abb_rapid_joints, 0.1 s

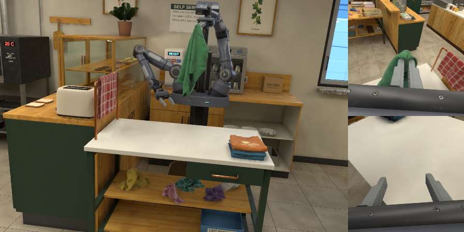R joints 89 47 47 138 64 14 -173, 341 -216 935, 56 64 -53, 75 -66 0, 70. L joints -115 36 -103 82 35 42 -19, 453 -37 1490, 84 -42 -35, -45 -89 1, 6. Torso joints 593. Base. Camera 2510 62 1452, -96 -10 -27, -12 99 6
T_ROB_R: MoveAbsJ [89.2,46.7,46.7,137.7,64.3,13.6,-172.6], vmax, fine, tool0;
T_ROB_R: g_MoveTo 70.2;
T_ROB_L: MoveAbsJ [-114.7,35.8,-103.1,82.0,35.3,42.2,-19.2], vmax, fine, tool0;
T_ROB_L: g_MoveTo 6.3;
Set_torso [592.8];
Set_base [0.0,0.0,0.0];

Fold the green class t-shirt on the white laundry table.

T_ROB_R: MoveAbsJ [89.4,46.8,47.1,137.9,64.6,13.2,-172.8], vmax, fine, tool0;
T_ROB_L: MoveAbsJ [-114.9,35.6,-103.3,82.1,35.3,42.1,-19.3], vmax, fine, tool0;
T_ROB_L: g_MoveTo 7.4;
Set_base [0.2,-18.4,0.0];
